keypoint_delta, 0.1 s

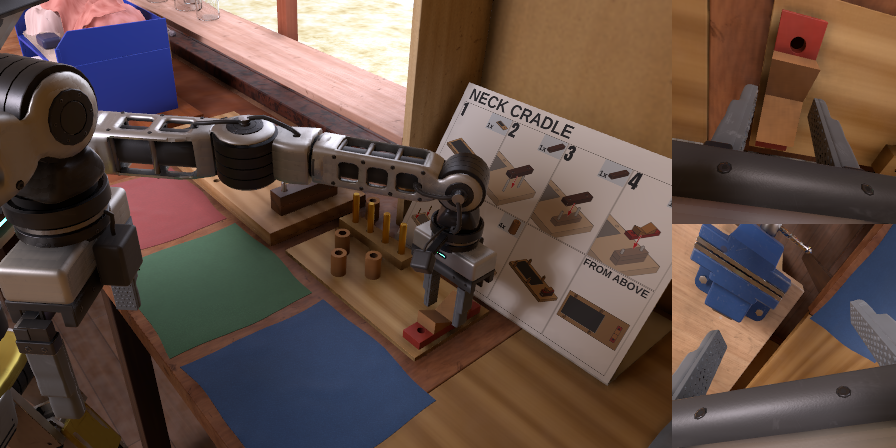R -191 362 358, 0 100 0, 8 0 100, 110. L 165 587 662, 0 100 0, -62 0 78, 46. Base. Camera 1517, 1 56 83, 100 -1 0

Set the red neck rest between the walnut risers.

R500500500 L500513500500500500500500499 B500500500
